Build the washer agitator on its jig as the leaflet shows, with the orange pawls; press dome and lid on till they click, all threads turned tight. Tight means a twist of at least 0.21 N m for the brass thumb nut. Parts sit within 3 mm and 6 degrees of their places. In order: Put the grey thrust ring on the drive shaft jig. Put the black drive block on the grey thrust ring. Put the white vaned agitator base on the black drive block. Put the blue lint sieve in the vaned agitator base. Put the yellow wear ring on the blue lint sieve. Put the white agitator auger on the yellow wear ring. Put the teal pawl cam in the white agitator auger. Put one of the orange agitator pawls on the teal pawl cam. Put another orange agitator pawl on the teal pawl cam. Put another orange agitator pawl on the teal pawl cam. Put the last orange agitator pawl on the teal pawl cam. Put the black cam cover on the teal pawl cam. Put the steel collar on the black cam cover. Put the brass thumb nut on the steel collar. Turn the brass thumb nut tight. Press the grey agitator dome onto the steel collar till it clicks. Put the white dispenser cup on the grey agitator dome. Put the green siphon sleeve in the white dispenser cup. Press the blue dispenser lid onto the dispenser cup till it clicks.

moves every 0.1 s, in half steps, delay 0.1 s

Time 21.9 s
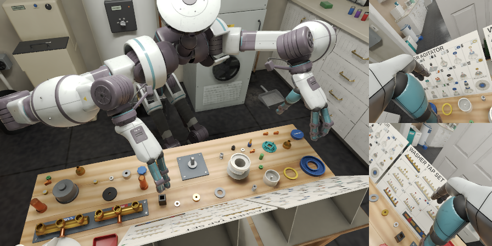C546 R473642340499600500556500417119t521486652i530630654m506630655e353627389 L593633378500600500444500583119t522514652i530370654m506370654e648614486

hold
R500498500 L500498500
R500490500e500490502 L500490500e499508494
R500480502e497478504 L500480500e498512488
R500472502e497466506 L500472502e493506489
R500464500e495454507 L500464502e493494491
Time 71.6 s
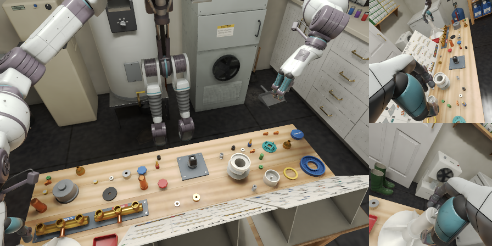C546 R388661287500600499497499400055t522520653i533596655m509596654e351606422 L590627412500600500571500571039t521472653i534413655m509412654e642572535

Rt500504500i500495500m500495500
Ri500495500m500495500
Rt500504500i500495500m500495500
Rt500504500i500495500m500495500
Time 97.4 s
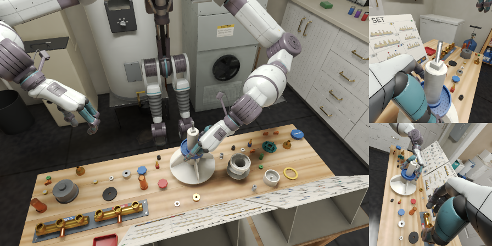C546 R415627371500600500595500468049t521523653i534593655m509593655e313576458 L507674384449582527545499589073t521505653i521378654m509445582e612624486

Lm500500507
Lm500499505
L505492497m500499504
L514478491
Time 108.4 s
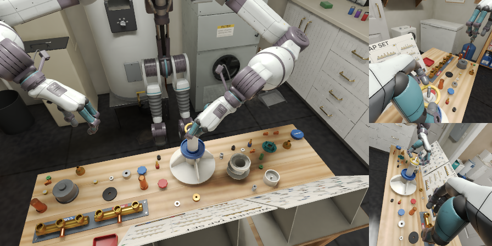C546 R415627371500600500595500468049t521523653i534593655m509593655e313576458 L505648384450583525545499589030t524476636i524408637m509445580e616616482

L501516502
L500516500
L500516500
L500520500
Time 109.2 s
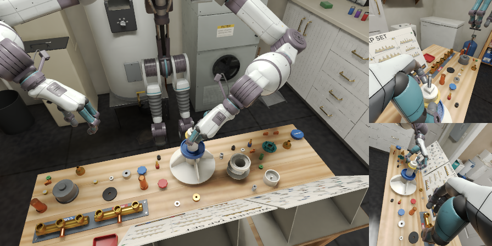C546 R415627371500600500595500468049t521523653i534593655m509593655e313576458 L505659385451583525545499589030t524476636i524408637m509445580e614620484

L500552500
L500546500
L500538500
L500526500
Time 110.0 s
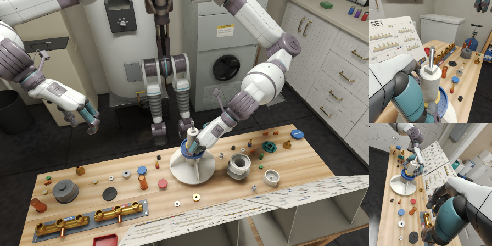C546 R415627371500600500595500468049t521523653i534593655m509593655e313576458 L505672384451583525545499589030t524476636i524408637m509445580e611625486

L500512500
L500508500
hold
hold
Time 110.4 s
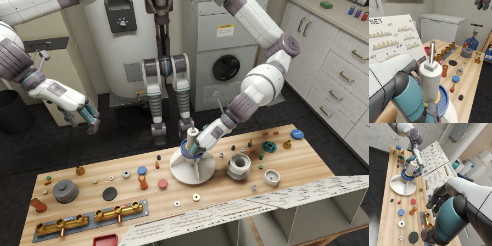C546 R415627371500600500595500468049t521523653i534593655m509593655e313576458 L505674384451583525545500589030t524476636i524408637m509445580e611626486

L502500500t500495499i501504499
L504494499t500501500i500501500
L512482495t500501501i500499501
L519468490t499501502i499499502
L526456486t499502504i499497504m500500501
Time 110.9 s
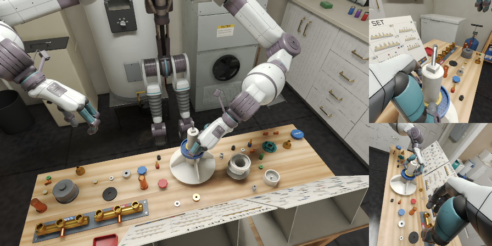C546 R415627371500600500595500468049t521523653i534593655m509593655e313576458 L507671384451583525545499589031t524477636i524407637m509445580e612625486

L528450484t498502504i499496505m500501506e518472492
L530448485i499497504m500500507e518470492
L530452487t499502501m500500507e516474494
L526458488t500502501m500500507
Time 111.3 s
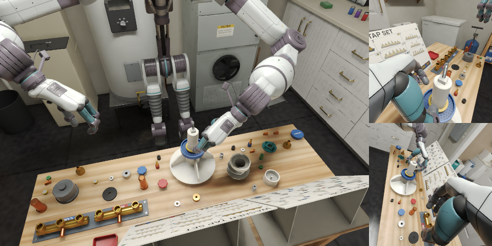C546 R415627371500600500595500468049t521523653i534593655m509593655e313576458 L513661381451583525545500590035t522479641i523403643m509445586e615619485

L519468490m500501506
L510482494
L503492497
Lm500500501
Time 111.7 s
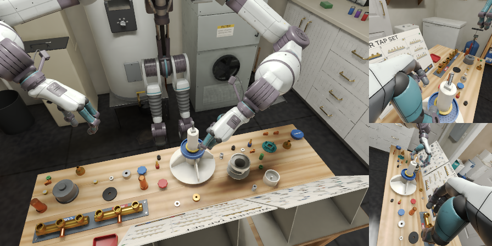C546 R415627371500600500595500468049t521523653i534593655m509593655e313576458 L517655379451583525545499589036t522481642i523403643m509446592e617616484

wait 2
Lt501503503i500495504m500500505
Lt501512509i503485510m499497525
Lt500523511i506475511m498472550
Lt499527507i506478507m499433554
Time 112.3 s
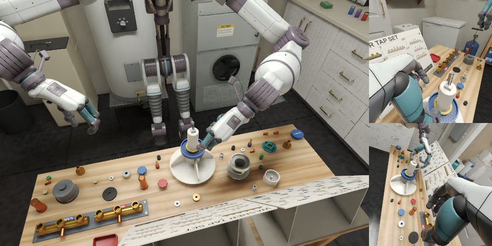C546 R415627371500600500595500468049t521523653i534593655m509593655e313576458 L517655379451583525545499589058t523493650i525387653m507442619e617616484

Lt497520502i507487502m501435536
Lt500509499i506493499m503451511
Lt500504499m502479500
Lt500501500i502497499
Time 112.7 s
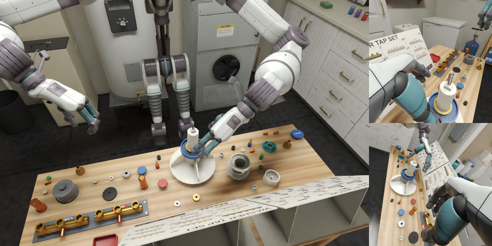C546 R415627371500600500595500468049t521523653i534593655m509593655e313576458 L517655379451583525545499589119t522513652i533372654m509374655e617616484

Lm500496500
hold
L502498500t500498501i500502501m500502500
L511492498499500498500t500495501i500505500m500506500
L523486497496502493500t500492501i500508500m500509500
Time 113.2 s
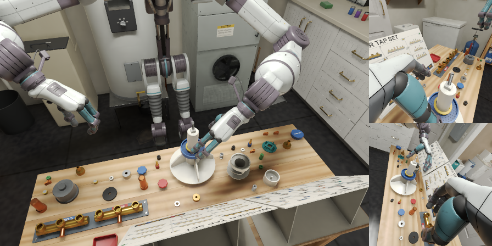C546 R415627371500600500595500468049t521523653i534593655m509593655e313576458 L517655379451583525545499589119t521513652i533373655m509371655e617616484

L545492494493504486500t500489501i500509500m500511500
L563506493489504479500t500491501i500504500m500505500
L570518492486504472500i500503500m500505500
L567526493485506470500t500503500m500501500
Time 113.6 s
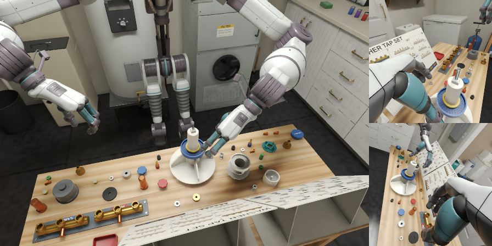C546 R415627371500600500595500468049t521523653i534593655m509593655e313576458 L526654378460589521546500589101t521503654i533382655m509381655e620612486

L563530493483506469500t500493501i500508501m500507500
L561534494483506469500t500503499i500501500m500501500
L563540494481506469500
L563546494482506471500t500505498e514488520
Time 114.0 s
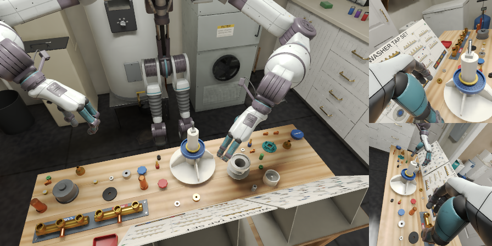C546 R415627371500600500595500468049t521523653i534593655m509593655e313576458 L543662375484598510551500586093t521499655i533387655m509385655e624608490

L550554496487504476500t500500499
L534556496490502483500t500498500i500501500m500502500
L515550499t501485502i500507501m500508500
L504536499t500500499i500499500m500499500
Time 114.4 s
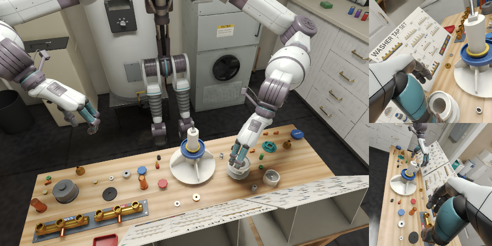C546 R415627371500600500595500468049t521523653i534593655m509593655e313576458 L553673374499600501553500585096t521501654i533385655m509385655e625609493

L500518500t500501499m500497500
Lm500495500
hold
hold
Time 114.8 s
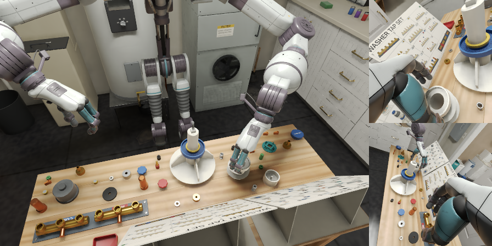C546 R415627371500600500595500468049t521523653i534593655m509593655e313576458 L553677374499600500553500585095t521499653i533384655m509384655e624610493

L502510500499500498500
L506522499
L504528499
L502526499
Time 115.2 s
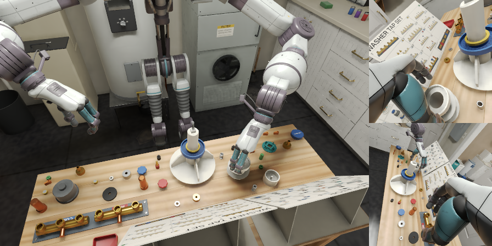C546 R415627371500600500595500468049t521523653i534593655m509593655e313576458 L554679374500600500553500585096t521500653i533384655m509384655e624611494

L500524500
L501522502
L500514502
hold
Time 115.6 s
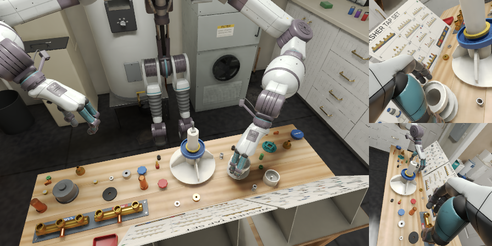C546 R415627371500600500595500468049t521523653i534593655m509593655e313576458 L554684374500600500553500585096t521500653i533384655m509384655e623613494

hold
Lt500497500i500501500m500502500
Lt500494500i500504500m500505500
Lt500494500
Lt500494500i500504500m500505500
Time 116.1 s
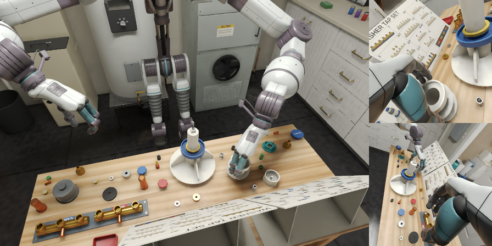C546 R415627371500600500595500468049t521523653i534593655m509593655e313576458 L554685374500600500553500585090t522496653i533386655m509387655e623613494

Lt500494500i500504500m500505500
Lt500495500i500504500m500505500
Lt500495500i500504500m500505500
Lt500495500i500504500m500505500
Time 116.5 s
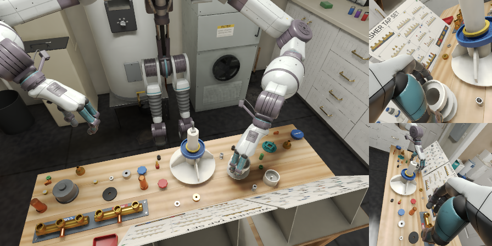C546 R415627371500600500595500468049t521523653i534593655m509593655e313576458 L554685374500600500553500585078t522490653i533391655m509393655e623613494

Lt499500500i500504500m500505500
Lt500501500i500504500m501500500
Lt500495500i500501500m500502499
Lt501484500i500504500m500505499
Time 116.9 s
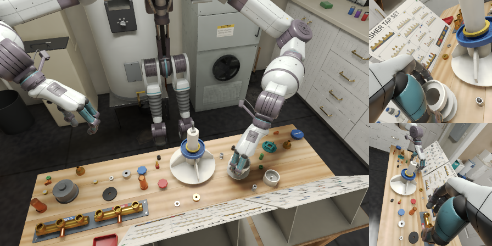C546 R415627371500600500595500468049t521523653i534593655m509593655e313576458 L554685374500600500553500585076t521490653i533395655m509395655e623613494

Lt501475498i500508500m499510498
Lt501475497i499510499m500512498
Lt501475497i499512499m500513498
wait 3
L500486500
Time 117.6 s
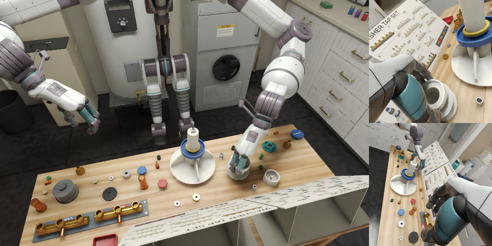C546 R415627371500600500595500468049t521523653i534593655m509593655e313576458 L554685374500600500553500585072t522486653i533394654m509395654e623613494

L500470500
L500456498500502500500
L500450500500504500500
L496430501500508500500
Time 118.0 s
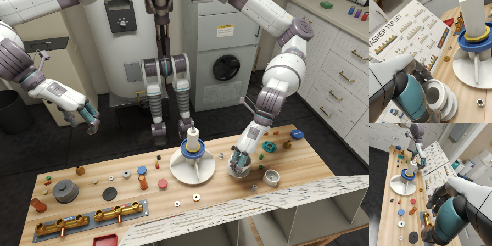C546 R415627371500600500595500468049t521523653i534593655m509593655e313576458 L554680374501600500553500585072t522487653i533394654m509395654e624611494

L491410502500512500500e515460487
L487396503502516500500e514454483
L481392504502518500500e511458480
L472390506502522500500
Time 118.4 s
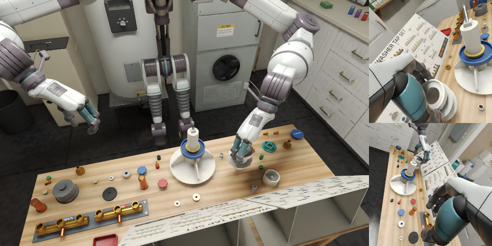C546 R415627371500600500595500468049t521523653i534593655m509593655e313576458 L552662375501600499560500580072t522487653i533394654m509395654e627604492

L465394508502524500500
L457394508502524500500
L448398510502524500500
L442402511502526500500
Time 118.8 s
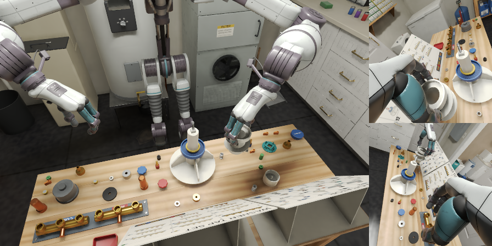C546 R415627371500600500595500468049t521523653i534593655m509593655e313576458 L544636376501600499574500567072t522487653i533394654m509395654e627596484

L433406513502526500500e484472447
L426414515502524500500e481474442
L418422515502522500500e476478439
L411434518502522500500
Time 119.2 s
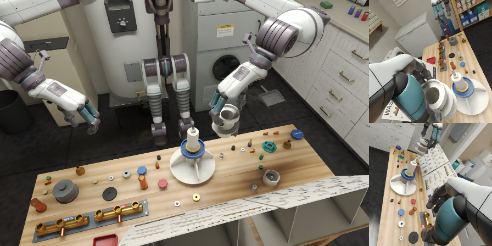C546 R415627371500600500595500468049t521523653i534593655m509593655e313576458 L532619379501600499584500555072t522487653i533394654m509395654e624591475

L407440519500520500500
L409462519500516502500
L418484517501512502500
L448508510
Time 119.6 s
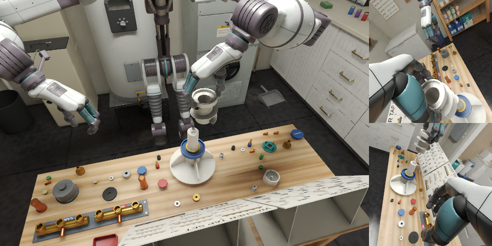C546 R415627371500600500595500468049t521523653i534593655m509593655e313576458 L510607383501600499591500541072t522487653i533394654m509395654e615589459

L481524504500502500500
L500520500
L502506500
hold
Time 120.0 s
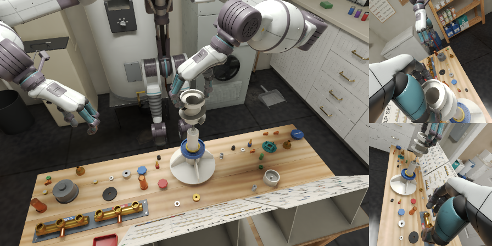C546 R415627371500600500595500468049t521523653i534593655m509593655e313576458 L506611384501600500592499540072t522487653i533394654m509395654e614591459

hold
hold
L500500500
L502510500
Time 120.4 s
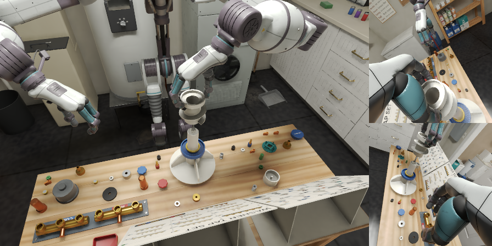C546 R415627371500600500595500468049t521523653i534593655m509593655e313576458 L506610384501600500592500540072t522487653i533394654m509395654e614591459

L502526500
L502540500
L504546501
L504548501t502476497
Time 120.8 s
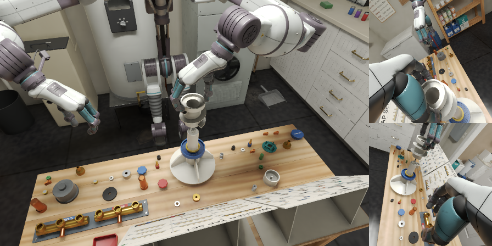C546 R415627371500600500595500468049t521523653i534593655m509593655e313576458 L506617384501600500592500540072t522487653i533394654m509395654e614595461

L502544499498500500500e505514514
L500536498
L500524500
L500516500
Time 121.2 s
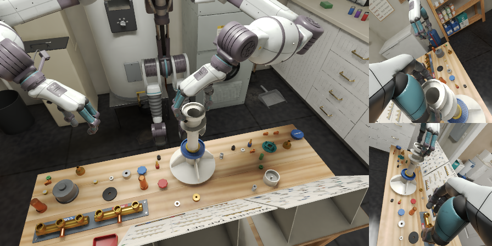C546 R415627371500600500595500468049t521523653i534593655m509593655e313576458 L506626384501600499592500540072t522487653i533394654m509395654e614598463

L500514500
L500516500
L500518502
L500524502
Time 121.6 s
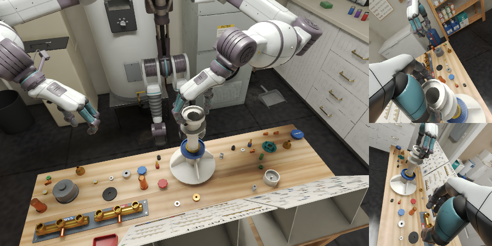C546 R415627371500600500595500468049t521523653i534593655m509593655e313576458 L506629384501600499592500540072t522487653i533394654m509395654e614599464

L500534500
L500540500
L500544500
L500544500
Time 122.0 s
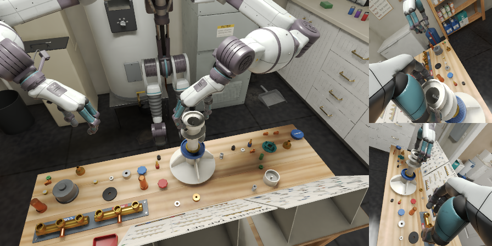C546 R415627371500600500595500468049t521523653i534593655m509593655e313576458 L506635384501600499592500540072t522487653i533394654m509395654e614602465

L500540500
L500534500
L500524500
L500516500
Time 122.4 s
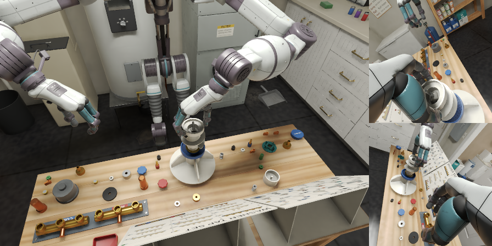C546 R415627371500600500595500468049t521523653i534593655m509593655e313576458 L507644384501600499592500540072t522487653i533394654m509395654e613606467

L500512502
L500512502
L500512500
L500510500
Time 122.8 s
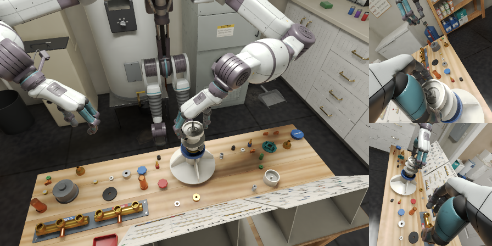C546 R415627371500600500595500468049t521523653i534593655m509593655e313576458 L507648384501600499592500540072t522487653i533394654m509395654e613608468

hold
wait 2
Lt501488499i500506500m500506499
Lt501500500i500501500m500501500
Lt500501500i500499500m500499500
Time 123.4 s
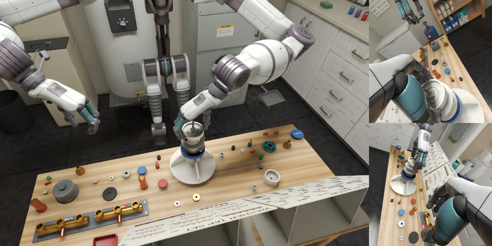C546 R415627371500600500595500468049t521523653i534593655m509593655e313576458 L506648384501600499592500540074t522488653i534394654m509395654e613608468

hold
Lt499500500i500499500m500499500
L500502500i500499500m500499500
Lt500504500i500495500m500495500
Lt500509500i500492500m500491500
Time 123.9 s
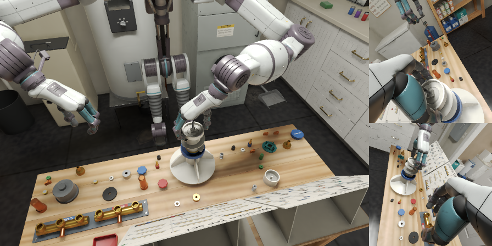C546 R415627371500600500595500468049t521523653i534593655m509593655e313576458 L506649384501600499592500540077t522489653i534392654m509393654e613608468

Lt500508500i500494500m500493500
Lt500504500i500499500m500498500
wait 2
L500492500
L500480500
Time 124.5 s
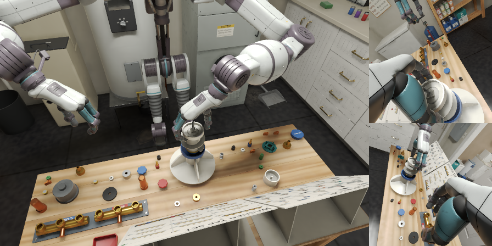C546 R415627371500600500595500468049t521523653i534593655m509593655e313576458 L506649384501600499592500540090t522497653i534387654m509387654e613608468

L500466500
L500454500e506476491
L500448500e507472489
L500448500
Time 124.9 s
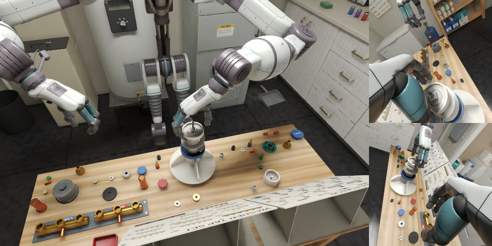C546 R415627371500600500595500468049t521523653i534593655m509593655e313576458 L506642384501600499592500540090t522497653i534387654m509387654e613605467

L500458502
L500464500
L500476500
hold
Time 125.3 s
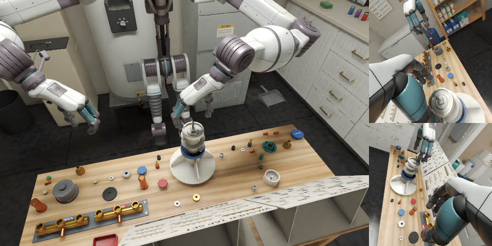C546 R415627371500600500595500468049t521523653i534593655m509593655e313576458 L506632384501600499592500540090t522497653i534387654m509387654e614600465

hold
hold
Lm500501500
Lt500504501i497495501m499515498
Lt500510500i493489500m498539480
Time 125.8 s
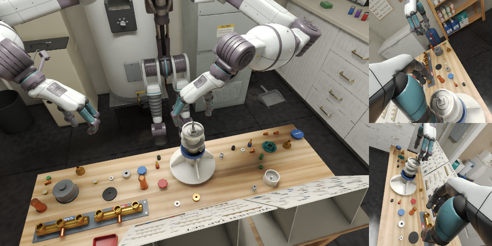C546 R415627371500600500595500468049t521523653i534593655m509593655e313576458 L506631384501600499592500540089t522497653i534387654m509388654e614600465

Lt500514499i492486499m499554453
Lt500513498i492489498m500541445
Li494495498
Lm501504483
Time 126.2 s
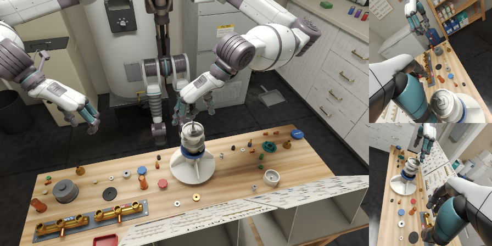C546 R415627371500600500595500468049t521523653i534593655m509593655e313576458 L506631384501600499592500540085t521513652i523372653m508445599e614600465

Lm501501494
hold
L502490500t500497501i500503500
L506474501t500493501i500506500
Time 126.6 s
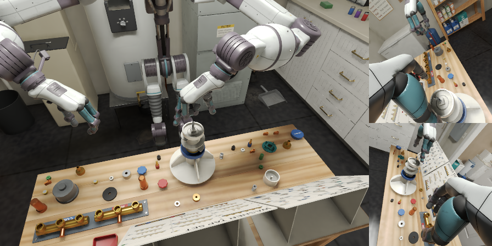C546 R415627371500600500595500468049t521523653i534593655m509593655e313576458 L507631384501600499592500540082t521514652i522376655m509446593e614600465

L523468506t500490501i500508500
L552474514501498502500t500489501i500508499
L579496523503496503500t500490500i500509499
L592520526504496501500t500490500i500510500
